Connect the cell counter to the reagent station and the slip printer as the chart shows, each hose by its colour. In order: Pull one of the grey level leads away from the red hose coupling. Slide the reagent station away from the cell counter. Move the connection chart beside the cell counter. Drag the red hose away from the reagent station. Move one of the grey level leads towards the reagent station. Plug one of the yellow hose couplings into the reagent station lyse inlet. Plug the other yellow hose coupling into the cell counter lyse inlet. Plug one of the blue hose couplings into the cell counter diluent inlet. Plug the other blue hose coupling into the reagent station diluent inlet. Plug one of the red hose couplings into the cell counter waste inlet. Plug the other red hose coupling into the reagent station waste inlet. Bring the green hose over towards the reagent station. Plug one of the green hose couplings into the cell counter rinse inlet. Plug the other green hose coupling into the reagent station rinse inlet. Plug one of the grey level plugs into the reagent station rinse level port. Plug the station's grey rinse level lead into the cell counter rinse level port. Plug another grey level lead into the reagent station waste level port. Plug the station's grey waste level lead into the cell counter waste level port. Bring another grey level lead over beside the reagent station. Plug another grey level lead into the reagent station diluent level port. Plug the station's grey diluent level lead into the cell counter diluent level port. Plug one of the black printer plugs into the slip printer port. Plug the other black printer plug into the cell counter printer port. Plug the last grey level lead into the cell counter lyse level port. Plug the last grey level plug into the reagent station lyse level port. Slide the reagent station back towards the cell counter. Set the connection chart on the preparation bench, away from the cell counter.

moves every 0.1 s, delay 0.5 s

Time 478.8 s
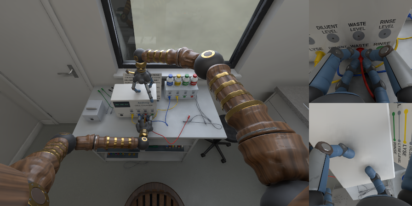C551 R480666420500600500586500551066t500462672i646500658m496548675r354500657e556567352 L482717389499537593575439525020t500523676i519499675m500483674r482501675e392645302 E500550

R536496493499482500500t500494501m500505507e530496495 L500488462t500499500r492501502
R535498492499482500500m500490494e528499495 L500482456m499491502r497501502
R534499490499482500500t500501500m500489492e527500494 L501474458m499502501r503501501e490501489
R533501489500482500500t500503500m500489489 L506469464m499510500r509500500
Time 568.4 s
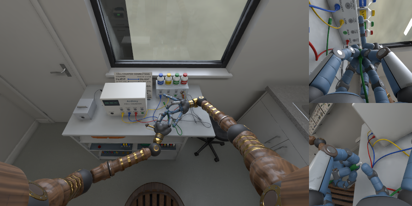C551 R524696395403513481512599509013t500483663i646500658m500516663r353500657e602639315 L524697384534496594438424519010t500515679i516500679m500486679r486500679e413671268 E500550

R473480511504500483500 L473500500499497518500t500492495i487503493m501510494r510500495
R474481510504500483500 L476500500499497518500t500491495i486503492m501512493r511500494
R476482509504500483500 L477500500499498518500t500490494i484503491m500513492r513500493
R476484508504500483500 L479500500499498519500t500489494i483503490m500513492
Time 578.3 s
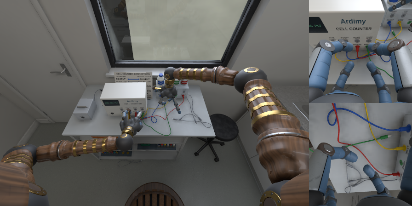C551 R527698410500600499577501564026t500477663i646500658m500523663r361500664e598586345 L462677368500554584570440539056t500538679i538500679m500462679r462500679e361631284 E500550

L501499499500500500500
R500499499r495500496
Rr496500496
hold
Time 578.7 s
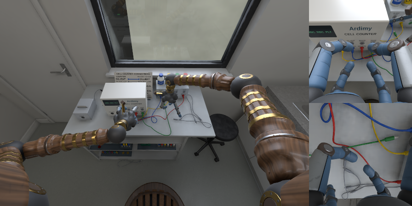C551 R528705410500600499576500564026t500477663i646500658m500523663r363500665e597590344 L458671368500557582570442541056t500538679i538500679m500462679r462500679e358627284 E500550

Rr496500496
R500504500r497500497
R499512501
R498522502500501500500
R496531504r497500497
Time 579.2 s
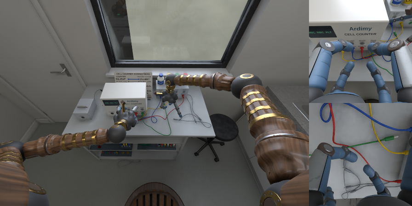C551 R528705410500600500576500564026t500477663i646500658m500523663r358500661e597590344 L458671368500558582570442541056t500538679i538500679m500462679r462500679e358627284 E500550

R496537504501502500500e476525500
R497538502r497500497e476524499
R499532501501501500500r497500497e480522497
R501524499r494500495
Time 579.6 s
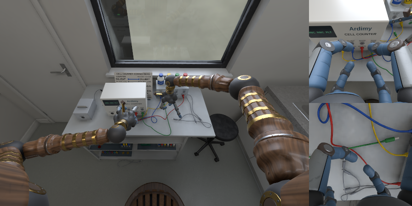C551 R527710411500600499577501564026t500477663i646500658m500523663r359500662e594594344 L458671368500557582570442541056t500538679i538500679m500462679r462500679e358627284 E500550

R502514499
R501505498
hold
Rt500499501
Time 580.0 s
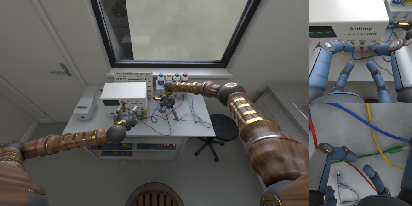C551 R526726412500600499578501562026t500477663i646500658m500523663r361500663e585604343 L458671368500558582570442541056t500538679i538500679m500462679r462500679e358627284 E500550

Rm500501502
Rt500504501m500497501
hold
Rm500496501
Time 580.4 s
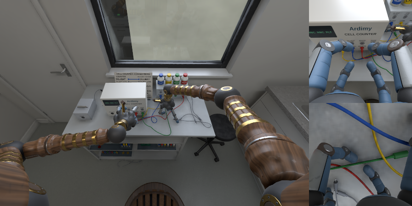C551 R526730413500600500578500562025t500478662i646500658m500523662r355500658e584607343 L458671368500557582570442541056t500538679i538500679m500462679r462500679e358627285 E500550

Rt500504501m500496501
Rt500504501
Rm500496501
Rt500504501m500496501
Rt500504501
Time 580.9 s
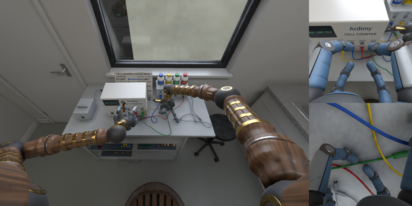C551 R526729413500600500578500562018t500482662i646500658m500520662r354500658e584607343 L458671368500557582570442541056t500538679i538500679m500462679r462500679e358627285 E500550

Rm500497501
Rt500504501m500496501
Rt500504501
Rt500504501m500496501
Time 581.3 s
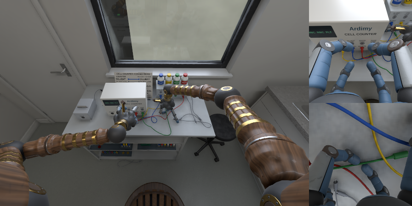C551 R526729413500600500578500562010t500486662i646500658m500516662r354500658e584607343 L458671368500557582570442541056t500538679i538500679m500462679r462500679e358627285 E500550

Rt500500499m500499500
Rt500503497i499500501m500494496r501500501
Rt500506495i495500504m499490493r505500504
Rt500508495i491500508m499488492r509500508
